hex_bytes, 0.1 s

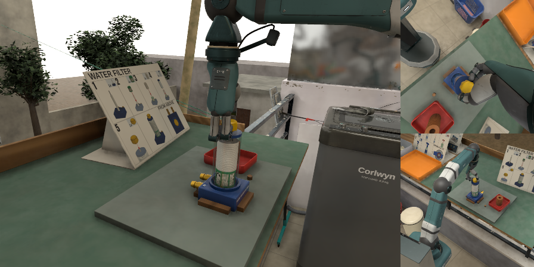R 70 164 545, 23 80 55, -31 60 -74, 26, tips 14 30 125, 23 70 96, 4 73 100. Base. Camera 351, 1 32 95, 100 -4 0

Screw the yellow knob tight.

8147FF80180099FA1BE21800800800800800800800800800800800800
